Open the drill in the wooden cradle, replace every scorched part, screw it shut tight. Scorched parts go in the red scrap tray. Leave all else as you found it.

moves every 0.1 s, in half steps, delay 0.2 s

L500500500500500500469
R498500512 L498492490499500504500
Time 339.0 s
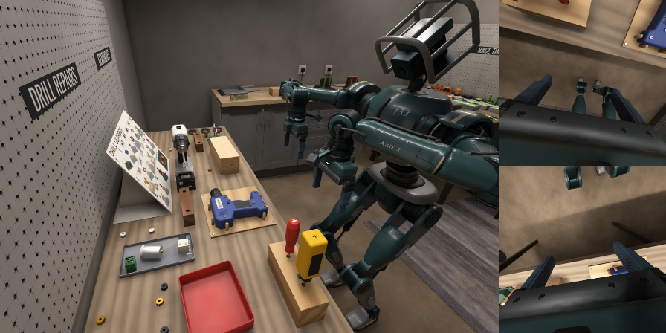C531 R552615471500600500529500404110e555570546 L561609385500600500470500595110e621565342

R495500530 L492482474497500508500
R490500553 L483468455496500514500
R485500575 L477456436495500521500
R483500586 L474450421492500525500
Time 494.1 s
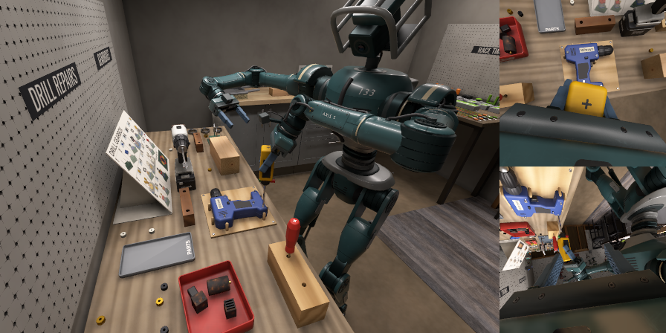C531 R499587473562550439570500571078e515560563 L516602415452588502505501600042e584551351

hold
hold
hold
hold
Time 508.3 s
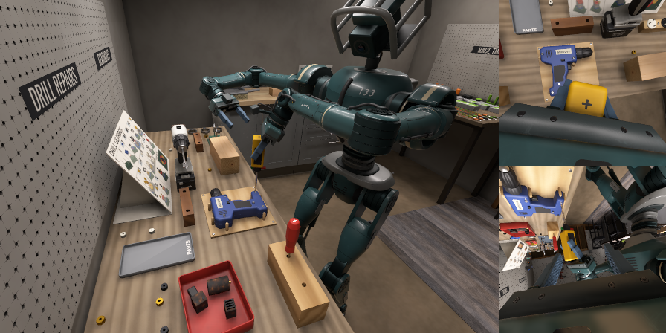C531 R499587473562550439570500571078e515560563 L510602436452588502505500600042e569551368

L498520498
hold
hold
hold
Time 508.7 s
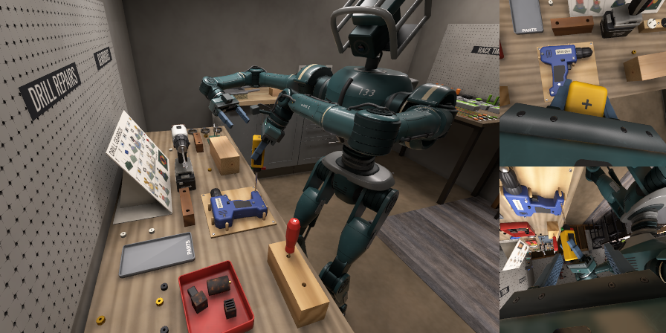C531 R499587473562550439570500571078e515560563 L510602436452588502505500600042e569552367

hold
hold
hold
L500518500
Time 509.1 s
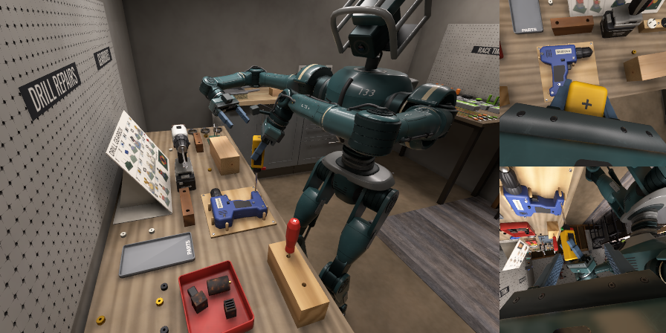C531 R499587473562550439570500571078e515560563 L510603436452588502505500600042e569552367

hold
hold
hold
L498516500
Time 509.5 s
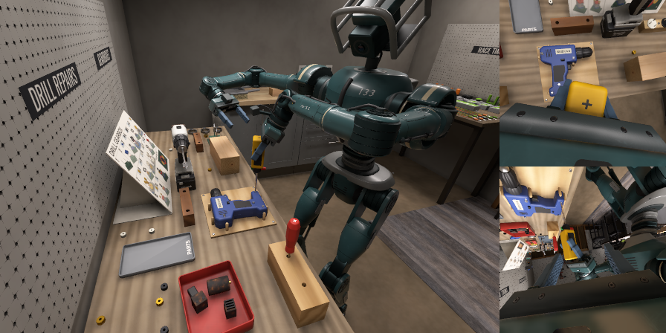C531 R499587473562550439570500571078e515560563 L510603436452588502505500600042e569552367

hold
hold
hold
hold
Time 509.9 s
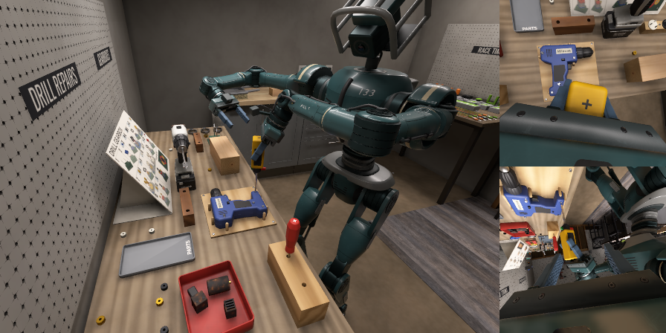C531 R499587473562550439570500571078e515560563 L510603436452588502503499600042e569552368

hold
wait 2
L500508500
L500500500
L500498500500496500500
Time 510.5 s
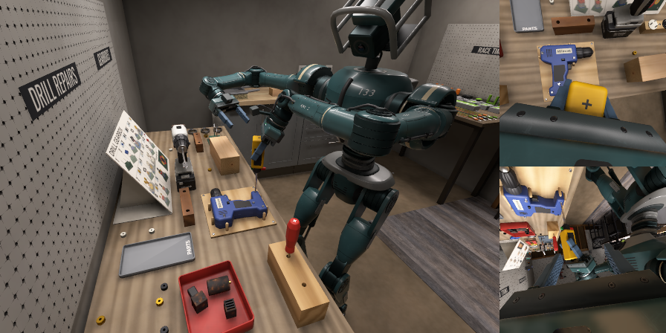C531 R499587473562550439570500571078e515560563 L510603436452588502504500600042e569552368

L500498498500486500500
L500496498500480500500
L500496498500480500500
L500490498500488500500
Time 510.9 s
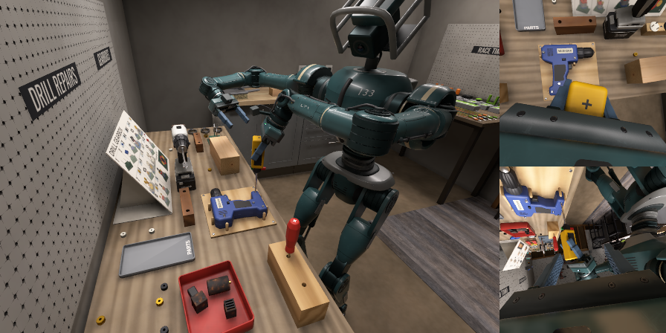C531 R499588473562550439570500571078e515560563 L510603436452588499497500600042e568552369

L500486500
L500480500
L498476500e502478502
L483482495500502500500e499488504
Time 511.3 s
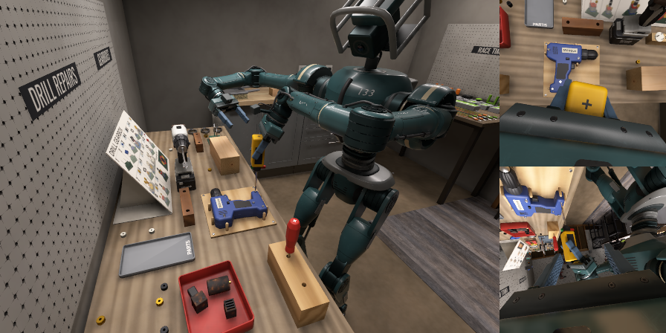C531 R499587473562550439570500571078e515560563 L510601436452588495490500599042e567550370

L463494490500506500500e497502504
L440500485500510500500e495510505
L422498478500514500500e492506511
L415498477500514500500
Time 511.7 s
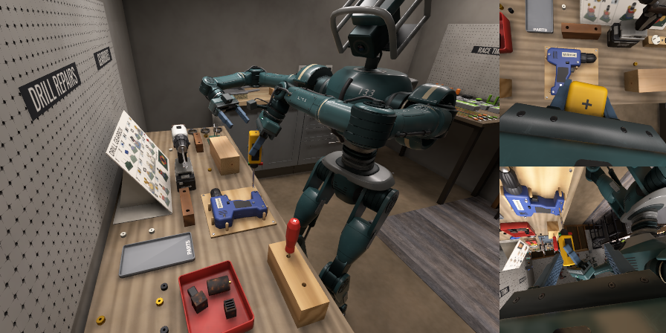C531 R499587473562550439570500571078e515559563 L504598434453588497493500600042e567549371

L418500477500514502500
L436500484500512502500
L453498487500508502500
L477496494
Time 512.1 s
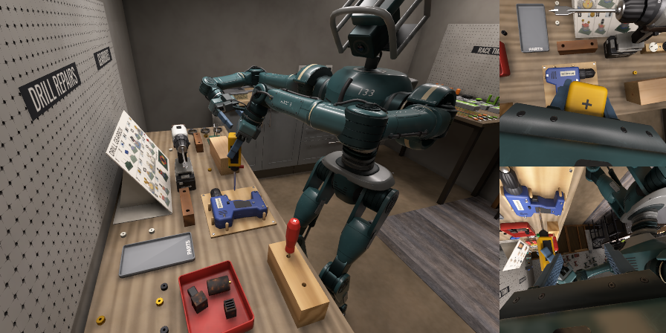C531 R499588473562550439570500571078e515560563 L487599429452588501503500600042e564552375

hold
hold
hold
L500504500
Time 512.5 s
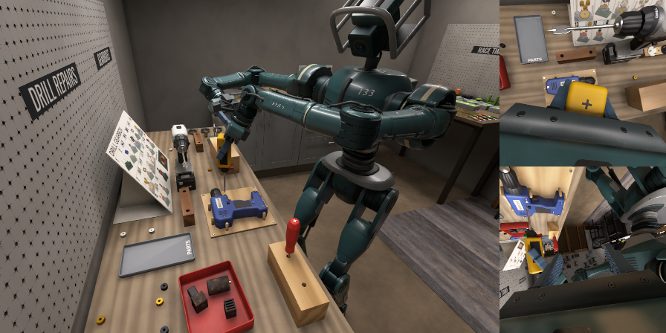C531 R499588473562550439570500571078e515560563 L482598428452588502505500600042e564552376

L502510500502500498500
L502512500
L500510500
L500512500
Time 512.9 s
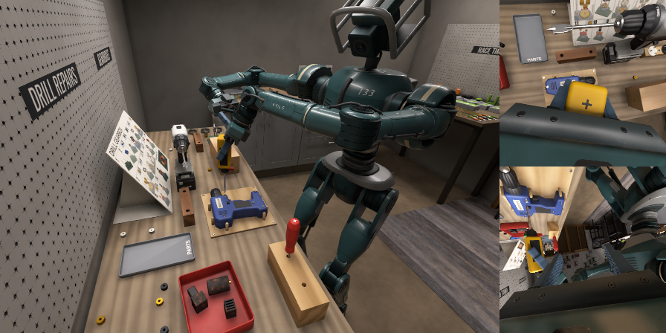C531 R499588473562550439570500571078e515560563 L483600428453588503505499600042e564554376

L502512502
L502512500
L502514500
L500516500
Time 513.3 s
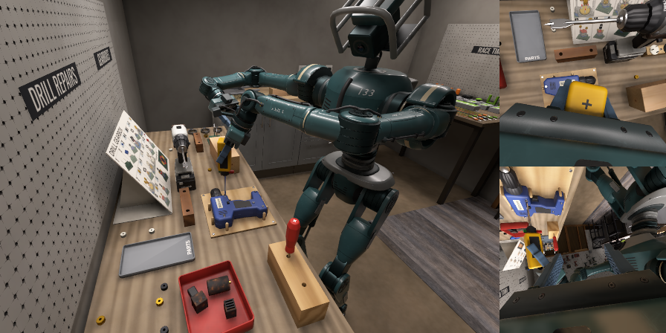C531 R499587473562550439570500571078e515560563 L482602428452588503505500600042e564555376

hold
hold
hold
L500516500
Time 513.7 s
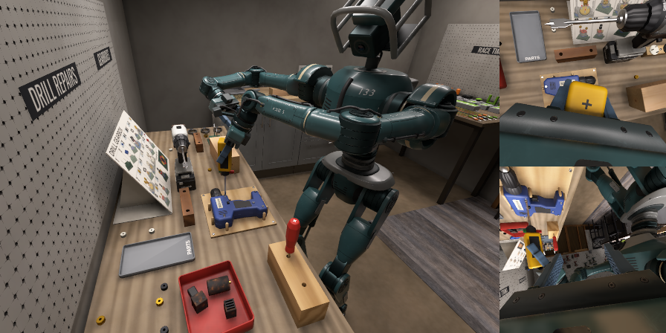C531 R499588473562550439570500571078e515560563 L483602428452588503505500600042e564555376

hold
L500516500
hold
L500516500
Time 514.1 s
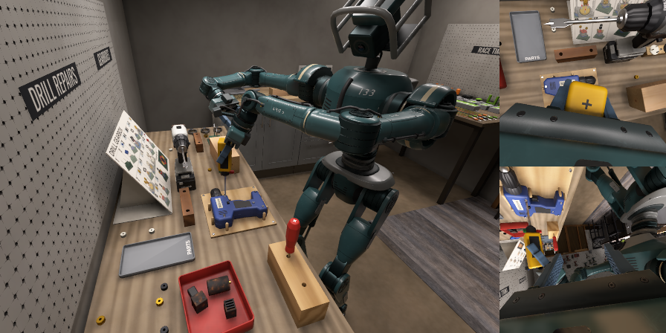C531 R499588473562550439570500571078e515560563 L483602428452588503505500600042e564555376

hold
L500516500
hold
L500516500
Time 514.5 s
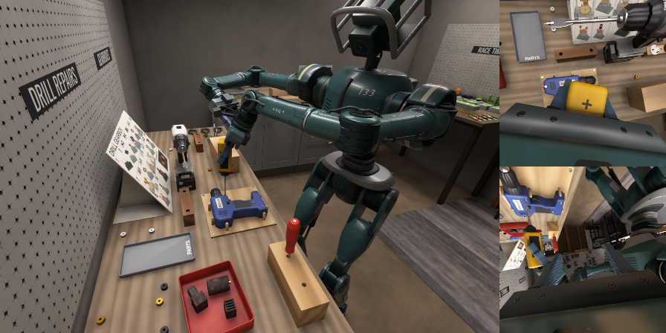C531 R499587473562550439570500571078e515560563 L483602428452588503505500600042e564555376

hold
L500516500
hold
L500516500
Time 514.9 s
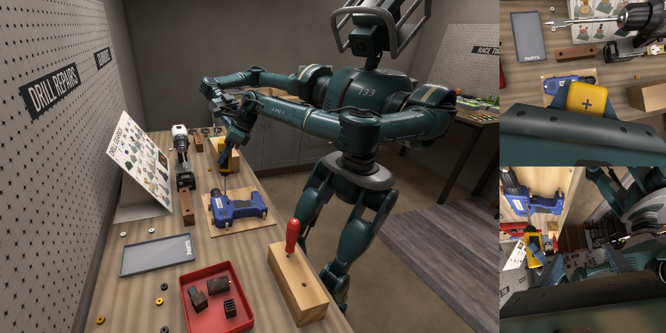C531 R499587473562550439570500571078e515560563 L483603428452588503505500600042e564555376

hold
L500516500
hold
L500516500
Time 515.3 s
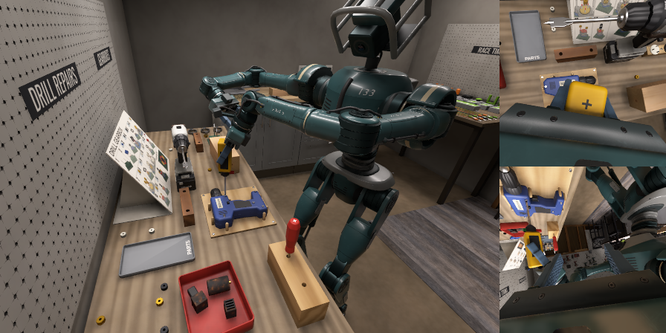C531 R499587473562550439570500571078e515560563 L483603428452588503505500600042e564555376

hold
L500516500
hold
L500516500
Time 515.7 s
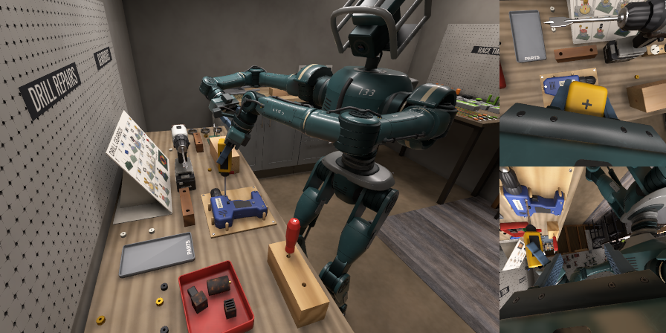C531 R499587473562550439570500571078e515560563 L483603428452588503505500600042e564555376

hold
hold
hold
hold
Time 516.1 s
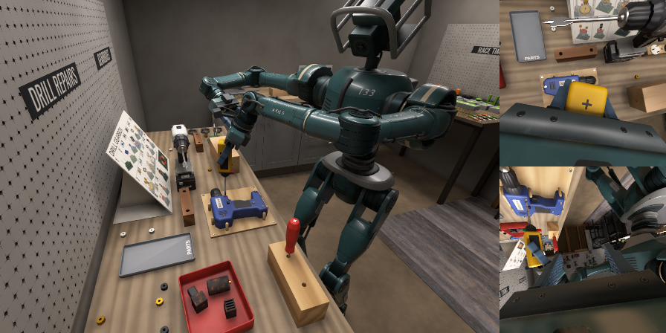C531 R499587473562550439570500571078e515560563 L483603428452588503505500600042e564555376

hold
hold
hold
hold
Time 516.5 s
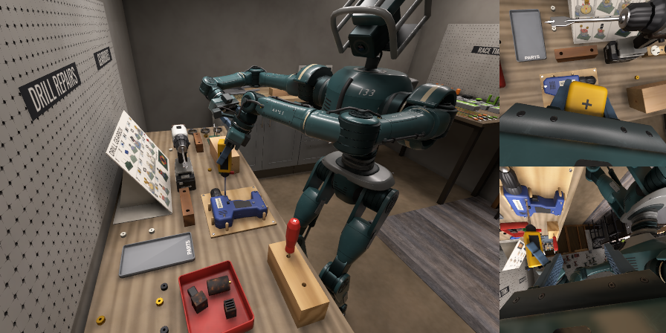C531 R499587473562550439570500571078e515560563 L482603428452588503504499600042e564555376

hold
hold
hold
L502508502
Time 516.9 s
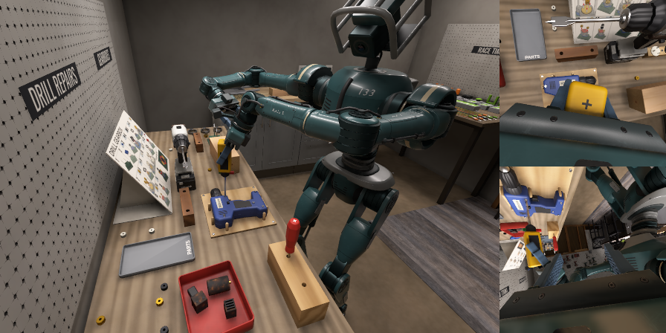C531 R499587473562550439570500571078e515560563 L483603428452588502503499600042e564555376

L502500502
L500498500500496500500e500488502
L500498498500486500500e497486508
L500496498500480500500
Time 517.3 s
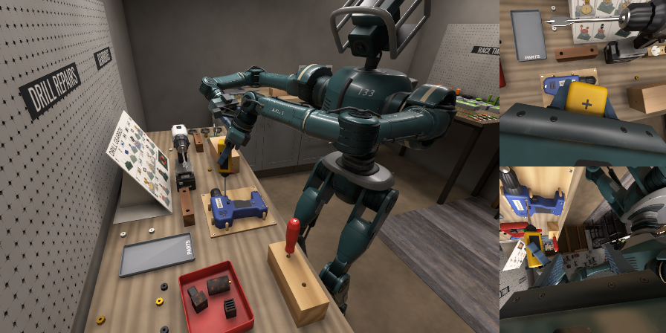C531 R499588473562550439570500571078e515560563 L483603428452588502502500600042e564554376

L500494498500480500500
L500490498500488500500
L502486500
L502480500
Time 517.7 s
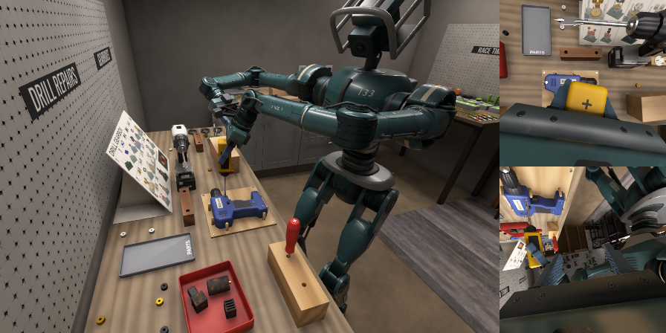C531 R499588473562550439570500571078e515560563 L482602427452588495490500599042e563553378

L500476498
L501482482500502500500
L502492462500506500500
L503498440500510500500
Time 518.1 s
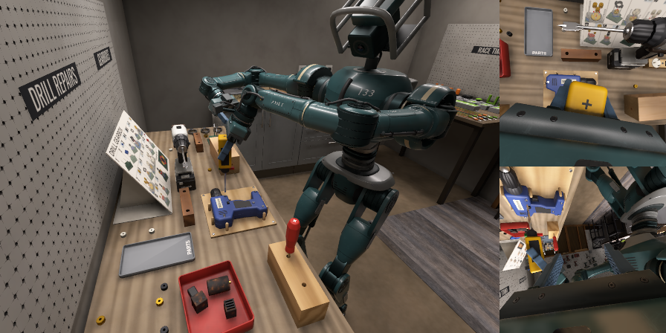C531 R499588473562550439570500571078e515560563 L483598426452588496490500600042e563551377

L506500424500514500500
L506500418500514500500
L506498422500512500500
L505498438500510500500e528502464
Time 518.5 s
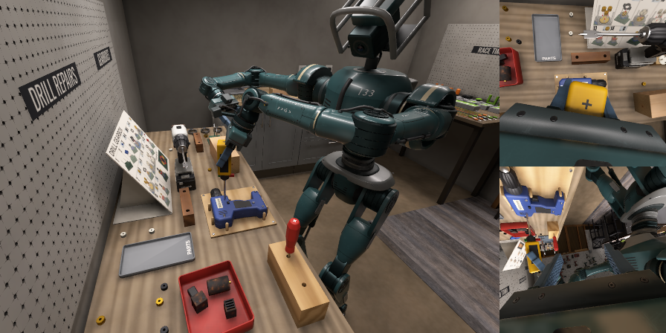C531 R499588473562550439570500571078e515560563 L484598411452588500499499600042e570553366

L502498458500508500500e520498477
L501498478
hold
hold
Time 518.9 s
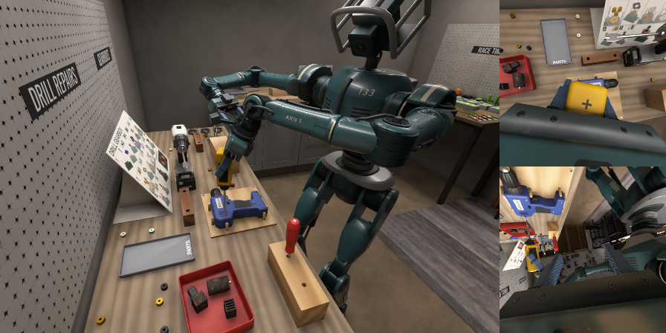C531 R499588473562550439570500571078e515560563 L484598401452588503505499600042e575554360

hold
hold
L500504502
L498510502498500502500
L498512502
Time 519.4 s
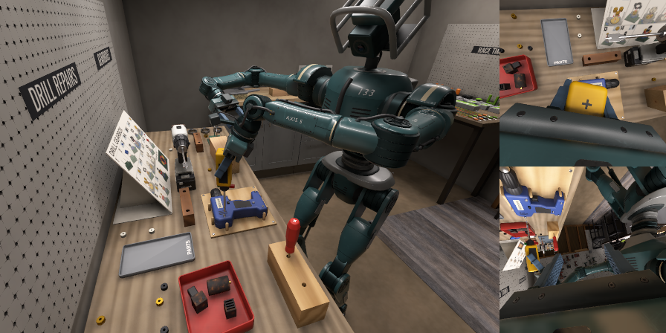C531 R499588473562550439570500571078e515560563 L484599401452588503505499600042e574554360

L500512502
L502512500
L502514500
L500512500
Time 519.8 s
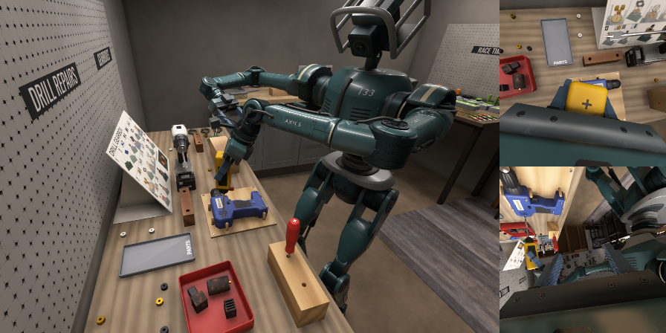C531 R499588473562550439570500571078e515560563 L484602401452588502505500600042e574555360

L500516500
L498518500
hold
hold
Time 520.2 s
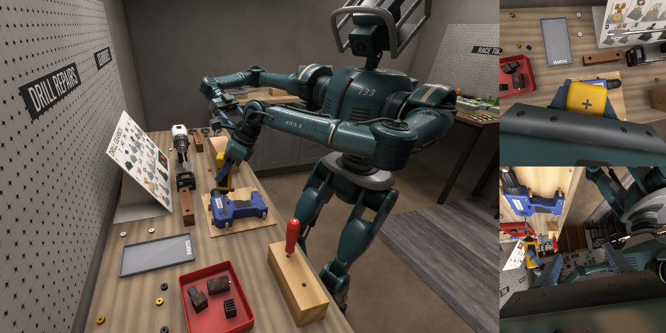C531 R499587473562550439570500571078e515559563 L484602401452587502505501600042e574556360

hold
hold
hold
L498518498
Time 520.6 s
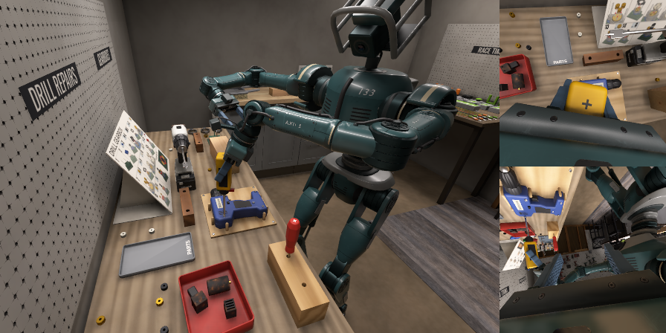C531 R499588473562550439570500571078e515560563 L484602401452588502505500600042e574556360

hold
hold
L500518500
hold
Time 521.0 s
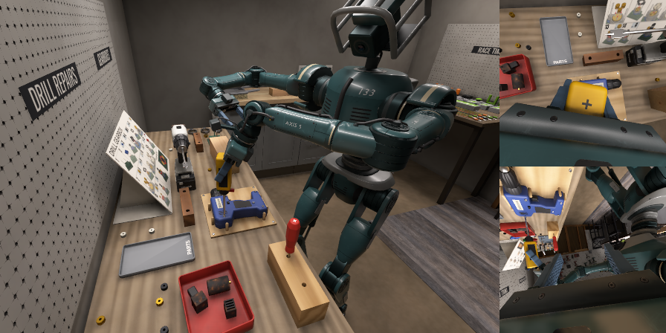C531 R499587473562550439570500571078e515560563 L484602401452588502505500600042e574556360

L498518500
hold
hold
hold
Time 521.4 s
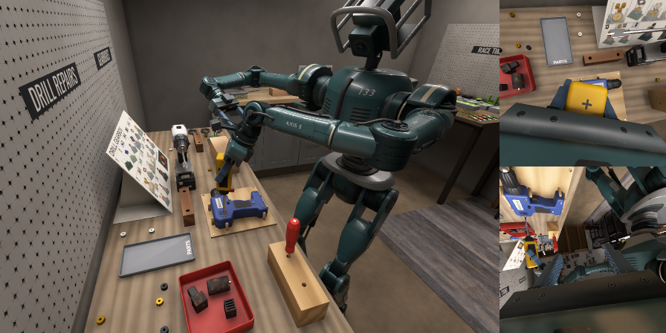C531 R499587473562550439570500571078e515560563 L484602401452588502505500600042e574556360

hold
L498518500
hold
hold
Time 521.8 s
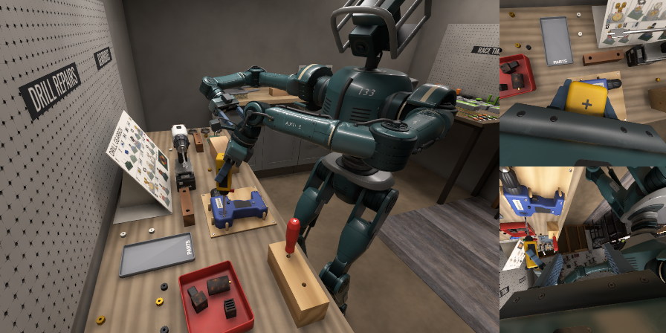C531 R499587473562550439570500571078e515560563 L484603401452588502505500600042e574556360

L500518498
hold
hold
L498518500
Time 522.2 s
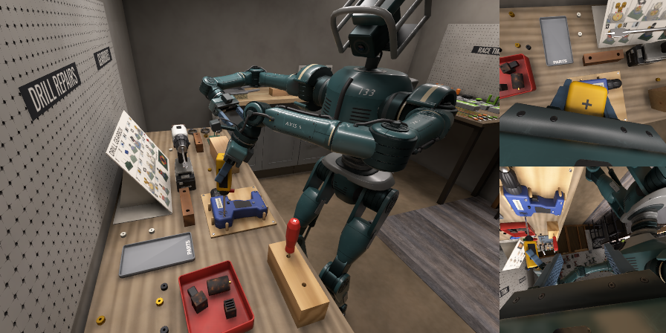C531 R499587473562550439570500571078e515560563 L484603401451587502505500600042e574556360

hold
hold
hold
hold
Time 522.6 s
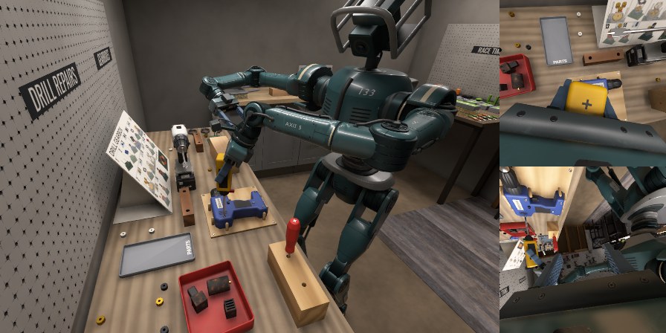C531 R499587473562550439570500571078e515560563 L484603401452587502505500600042e574556360

hold
hold
hold
hold
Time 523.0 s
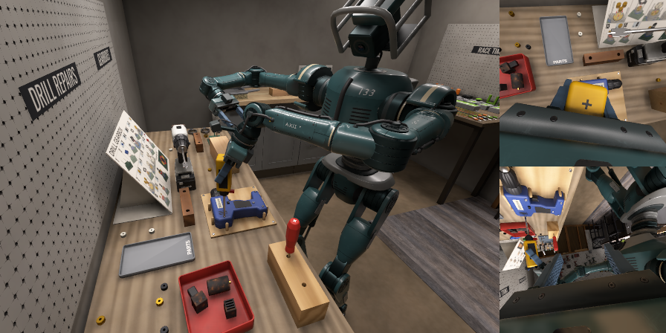C531 R499587473562550439570500571078e515560563 L484603401452587502504500600042e574557360

hold
hold
hold
hold
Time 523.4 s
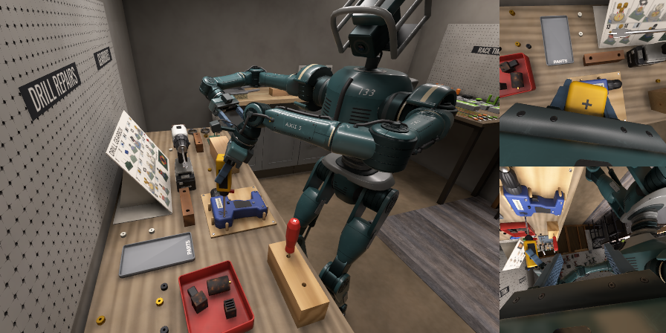C531 R499587473562550439570500571078e515560563 L484603400452588502503500600042e574557360

hold
hold
hold
hold
L500506500
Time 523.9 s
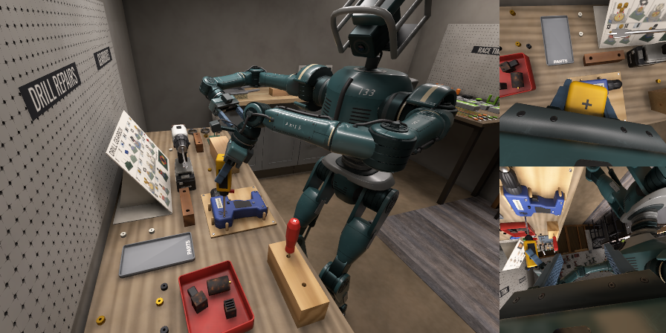C531 R499587473562550439570500571078e515560563 L484603401452587501503500600042e574556360

L500500500
L500498500500496500500
L500498498500486500500
L500496498500482500500
L500496498500482500500
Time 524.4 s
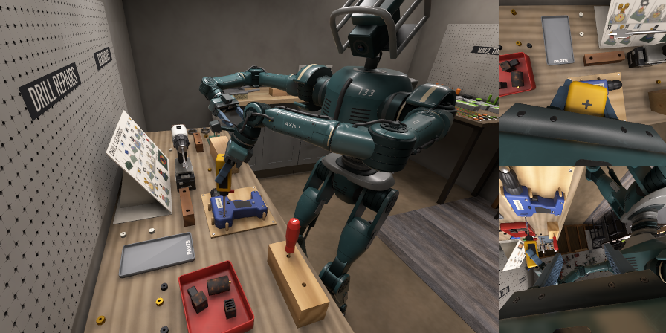C531 R499588473562550439570500571078e515560563 L484603401452588499499500600042e574556361

L500490498500488500500
L500486500
L500478500e500480502
L502472500e500478502
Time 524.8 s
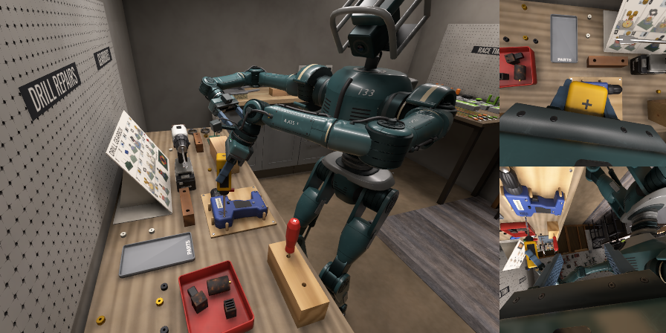C531 R499588473562550439570500571078e515560563 L484602400452588495490500599042e573555362

L502460500
L503452494
L505442468500498500500
L511440441500496500500
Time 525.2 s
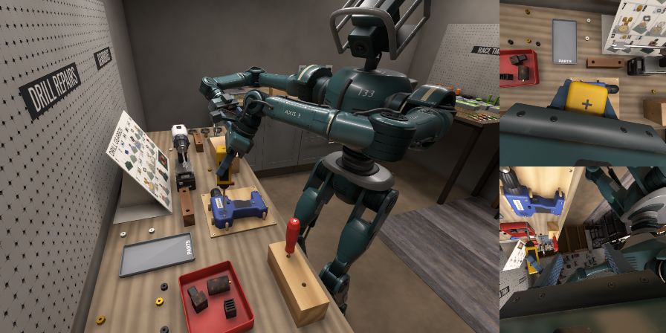C531 R499588473562550439570500571078e515560563 L484594400452587495490500600042e573550362

L521446418500494500500
L528458409500494500500
L535468406500494500500e553484456
L543474405500492500500
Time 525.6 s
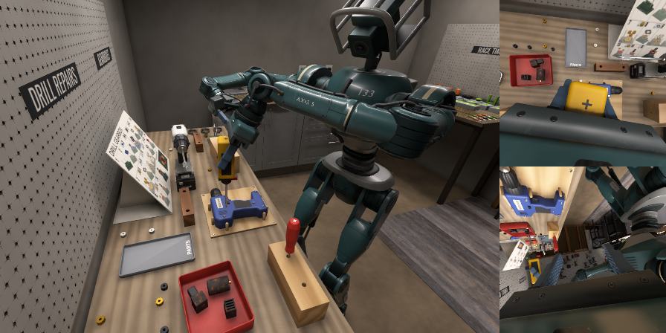C531 R499588473562550439570500571078e515560563 L488583384452588493486500599042e581547355

L550478409500492500500
L556484413500494500500
L563490417498492500500
L573494422498492500500
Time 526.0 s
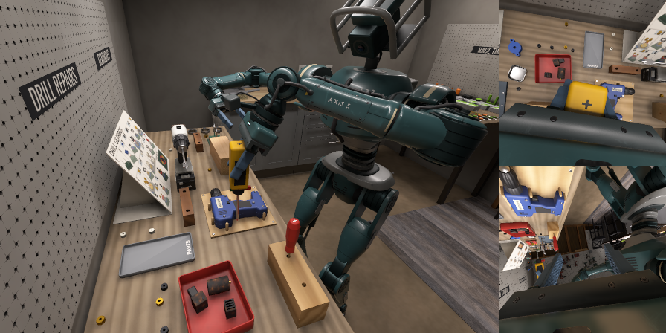C531 R499588473562550439570500571078e515560563 L499578364452587491481500598042e594546345

L580500429500492500500e584506464
L583506436500494498500e590506469
L585514444500494498500e589512475
L586524451500494500500e594518480
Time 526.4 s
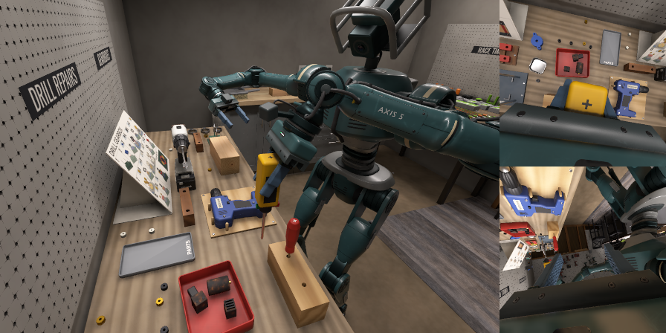C531 R499587473562550439570500571078e515560563 L516578348453587488476500597042e612547337

L581538460500494500500
L571548470500494498500
L547550483
L524542491
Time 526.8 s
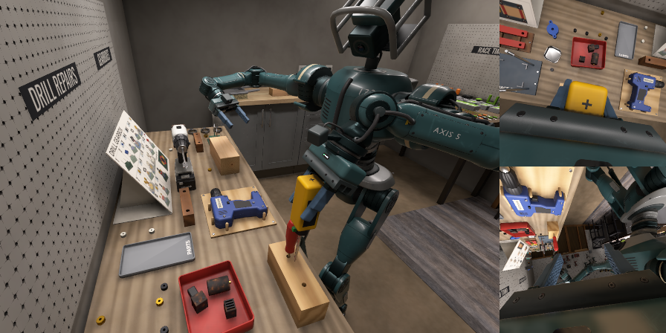C531 R499588473562550439570500571078e515560563 L534586339454588486471500596042e631552334

L509524497500500500500
hold
hold
hold
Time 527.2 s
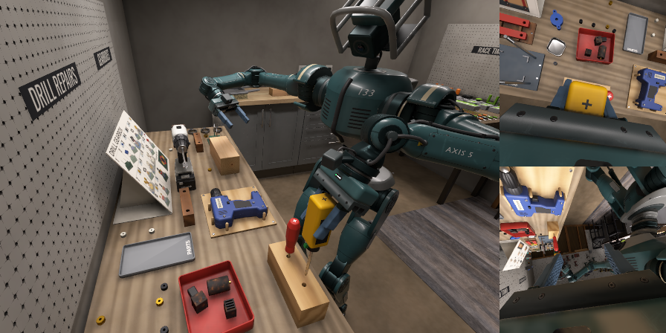C531 R499588473562550439570500571078e515560563 L537592338454588486471500596042e635555334

hold
hold
L500496500
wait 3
L499510496
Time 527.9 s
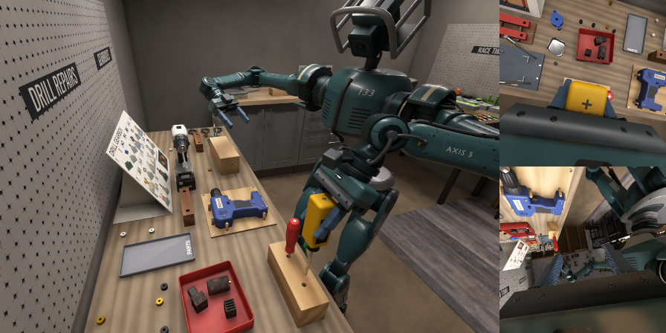C531 R499588473562550439570500571078e515560563 L537592338454588486471500596042e635555334

L500524490500498500500
L501528492
L500526498
L500526500
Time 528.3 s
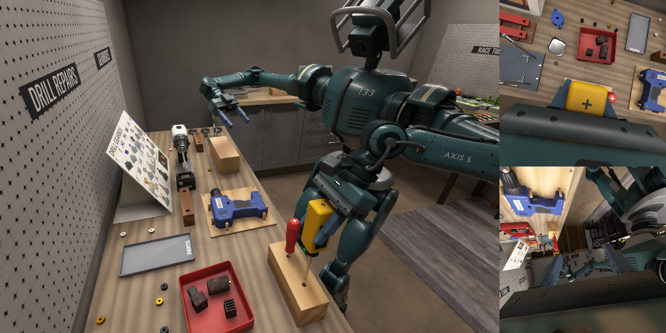C531 R499588473562550439570500571078e515560563 L536596337454588485470500595042e635556334

L500530500
L502538500
L502546500
L500546502
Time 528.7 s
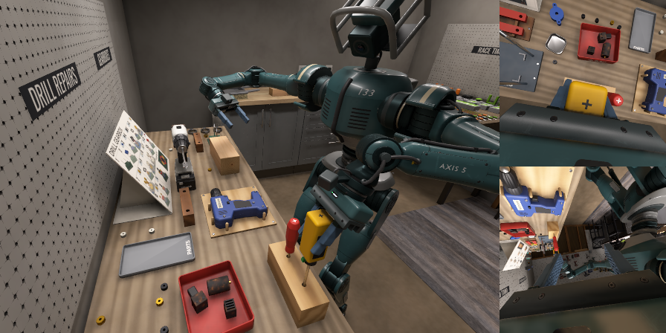C531 R499588473562550439570500571078e515560563 L536604337454588485470501595042e636559334

L500542502
L500532500e500506500
L500520500e500500500
L500508500e500500500
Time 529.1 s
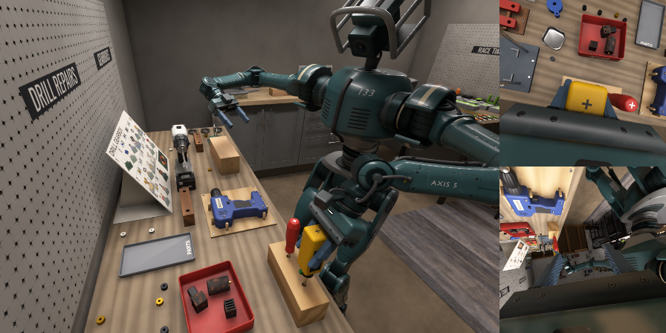C531 R499588473562550439570500571078e515560563 L536613337454588485470500595042e636562334

L500502500500500502531e502502500
Le502500500
hold
hold
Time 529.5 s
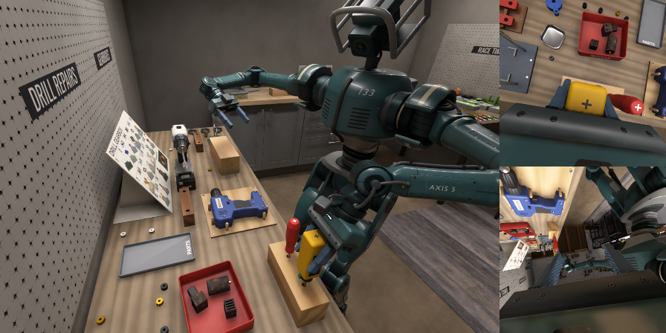C531 R499588473562550439570500571078e515559563 L536614337453587485470500595053e636562334

hold
hold
hold
hold
